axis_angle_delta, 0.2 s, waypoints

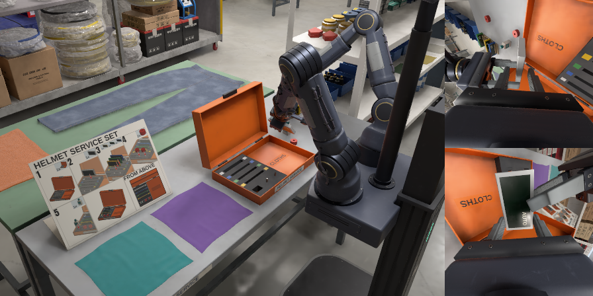R 433 -11 180, 0 76 -65, 0 65 76, 59. L 391 14 200, 39 -59 -71, 0 77 -64, 39. Base. Camera -355 1205 976, 56 -63 -54, -75 -66 0

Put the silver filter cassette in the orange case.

right position: 0.0 0.0 0.0; rotation: 0.73 0.60 0.34 0.1; gripper: 4.9
left position: 0.1 -0.2 -0.2; rotation: -0.57 -0.82 0.05 0.2
base: 0.0 0.0 0.0
